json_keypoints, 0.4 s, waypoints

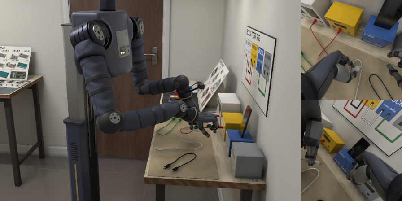R 525 23 113, 31 26 -92, 70 59 40, 10, tips 15 29 124, 15 65 126, 6 43 74, -10 40 66, -21 39 59. L 429 103 92, 8 -58 -81, -43 -75 50, 3, tips 18 -34 124, 18 -60 125, 6 -45 63, -10 -43 56, -22 -42 50. Base. Camera 686 -1323 685, -30 90 -30, 95 32 1
{"right": {"points": [487.5, -7.6, 222.7, 514.2, 14.5, 106.8, 535.3, 32.1, 119.0], "thumb": [14.9, 29.0, 124.4], "index": [15.3, 64.9, 125.6], "middle": [6.2, 43.4, 74.1], "ring": [-9.8, 40.5, 66.4], "little": [-21.2, 39.2, 59.4]}, "left": {"points": [419.6, 172.1, 189.2, 423.6, 93.9, 97.6, 433.6, 111.4, 86.0], "thumb": [18.1, -34.0, 124.0], "index": [18.1, -59.9, 125.1], "middle": [6.5, -44.6, 62.6], "ring": [-10.0, -43.1, 55.5], "little": [-22.1, -42.0, 50.4]}, "base": [0.0, 0.0, 0.000]}

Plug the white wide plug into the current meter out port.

{"right": {"points": [487.4, -7.7, 222.7, 514.0, 14.3, 106.8, 535.3, 32.1, 119.1], "thumb": [14.9, 28.5, 124.4], "index": [15.2, 64.7, 125.5], "middle": [6.1, 43.7, 73.9], "ring": [-9.8, 40.5, 65.9], "little": [-21.0, 39.1, 59.4]}, "left": {"points": [418.2, 192.3, 196.8, 452.0, 146.1, 90.9, 455.8, 165.0, 85.7], "thumb": [19.9, -54.9, 116.0], "index": [19.6, -39.0, 116.2], "middle": [6.5, -44.2, 62.9], "ring": [-10.1, -42.8, 55.6], "little": [-21.6, -41.6, 50.9]}}
